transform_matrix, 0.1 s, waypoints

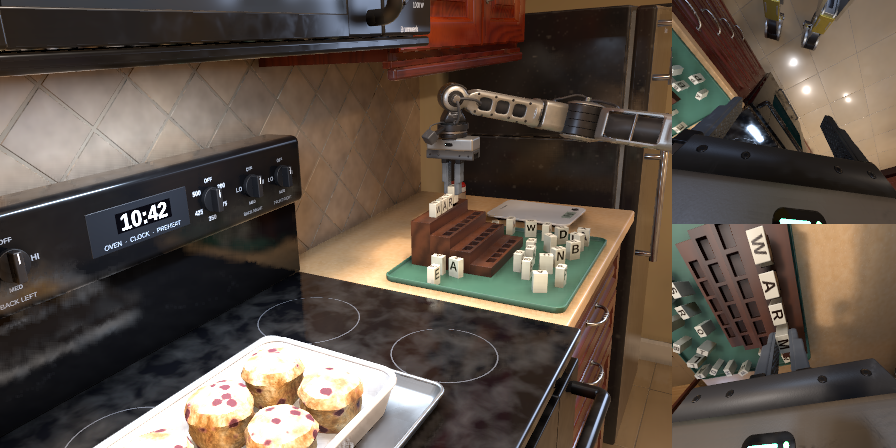R 435 -585 142, 0 0 -100, 67 -75 0, 15. L 280 -12 276, 0 0 -100, 0 100 0, 110. Camera 1006 612 470, -22 -93 -29, -97 25 -6
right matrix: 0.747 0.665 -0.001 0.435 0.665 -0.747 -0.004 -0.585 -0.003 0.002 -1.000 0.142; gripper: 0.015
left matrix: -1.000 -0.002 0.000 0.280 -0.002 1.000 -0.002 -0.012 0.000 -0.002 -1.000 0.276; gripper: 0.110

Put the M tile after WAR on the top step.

right matrix: 0.738 0.675 0.000 0.436 0.675 -0.738 -0.002 -0.585 -0.002 0.002 -1.000 0.129; gripper: 0.000
left matrix: -1.000 -0.006 0.000 0.280 -0.006 1.000 -0.002 -0.012 0.000 -0.002 -1.000 0.276
